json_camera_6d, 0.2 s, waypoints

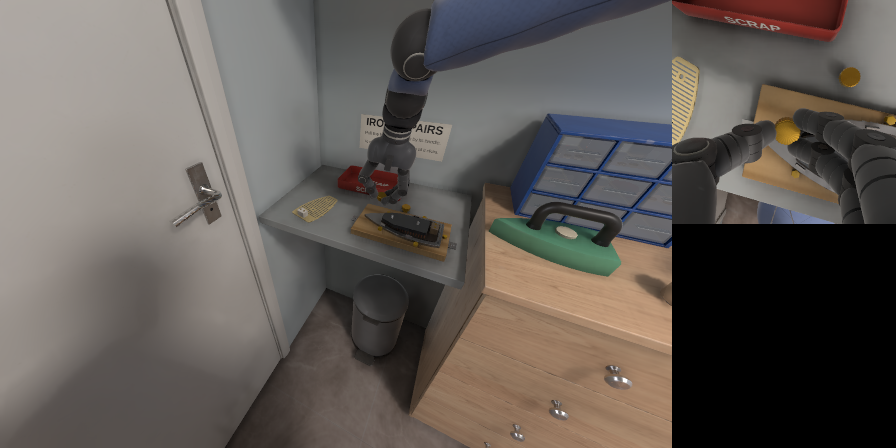R 125 -84 674, -3 61 79, 96 25 -15, 12, tips 0 -18 176, 15 18 178, -15 15 177. Base. Camera 1302, 0 -79 -62
{"arm": {"position": [0.125, -0.084, 0.674], "rotation": [0.290, -0.753, 0.591, 0.956, 0.249, -0.152], "gripper": 0.012, "thumb": [0.000, -0.018, 0.176], "index": [0.015, 0.018, 0.178], "middle": [-0.015, 0.015, 0.177]}, "base": [0.000, 0.000, 0.000]}

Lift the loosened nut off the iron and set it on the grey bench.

{"arm": {"position": [0.114, -0.092, 0.690], "rotation": [0.661, -0.593, 0.459, 0.749, 0.557, -0.359], "gripper": 0.000, "thumb": [0.000, 0.001, 0.168], "index": [0.015, 0.002, 0.172], "middle": [-0.015, 0.001, 0.171]}, "base": [0.000, 0.000, 0.000]}
